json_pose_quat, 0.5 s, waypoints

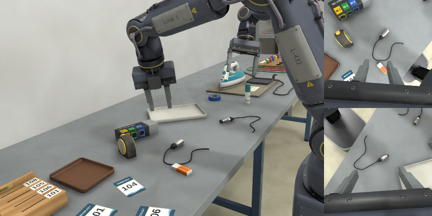R 514 -170 1000, -10 38 -92, 68 70 21, 92. L 493 298 987, 12 -26 -96, -71 -70 10, 40. Camera -72 819 1229, 70 -65 -31, -70 -72 -7
{"right": {"position": [0.514, -0.170, 1.000], "rotation": [0.120, -0.353, -0.914, -0.163], "gripper": 0.092}, "left": {"position": [0.493, 0.298, 0.987], "rotation": [0.101, 0.915, -0.375, 0.106], "gripper": 0.040}}

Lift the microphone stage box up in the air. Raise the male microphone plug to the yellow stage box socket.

{"right": {"position": [0.601, -0.016, 0.947], "rotation": [0.193, -0.567, -0.754, -0.268]}, "left": {"position": [0.523, 0.242, 0.913], "rotation": [0.164, 0.760, -0.603, 0.177]}}
